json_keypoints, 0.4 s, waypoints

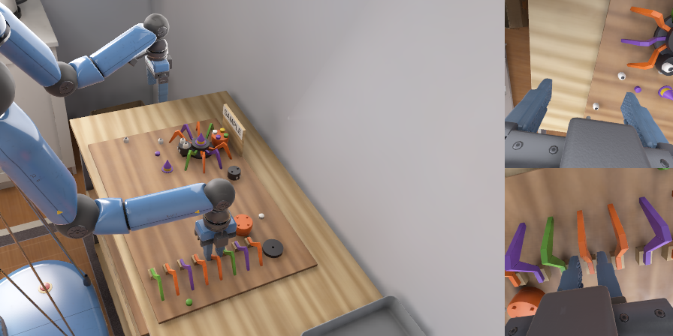R 507 -299 52, 0 0 -100, -100 2 0, 23. L 565 302 166, 0 0 -100, 0 -100 0, 94. Camera 117 -1018 1119, 40 62 -67, 88 -45 12
{"right": {"points": [507.1, -299.7, 172.1, 528.3, -299.7, 52.1, 485.6, -298.9, 52.1]}, "left": {"points": [564.9, 302.0, 285.8, 564.9, 245.0, 165.8, 564.9, 359.0, 165.8]}}

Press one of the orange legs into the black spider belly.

{"right": {"points": [506.2, -299.7, 160.7, 527.6, -299.8, 40.7, 484.9, -298.9, 40.7]}, "left": {"points": [565.1, 302.0, 285.6, 565.0, 245.0, 165.7, 564.9, 359.0, 165.6]}}
